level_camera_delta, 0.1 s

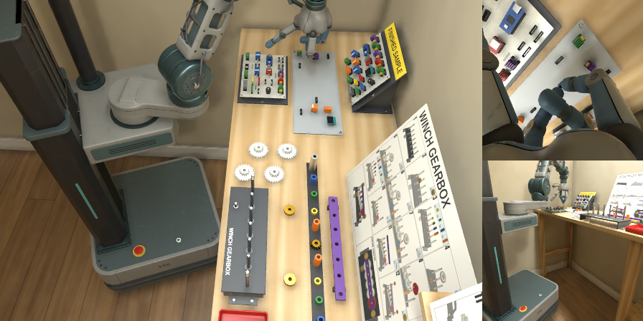R 207 844 1050, 1 100 0, 100 -1 -7, 84, tips 0 -126 136, 11 0 153, 0 -23 110, -11 0 153. Base. Camera 1725, -1 81 59, 100 1 0

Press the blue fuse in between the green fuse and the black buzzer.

R458499469500500501500t500500500i486500491m500500500r514500491 B500500500
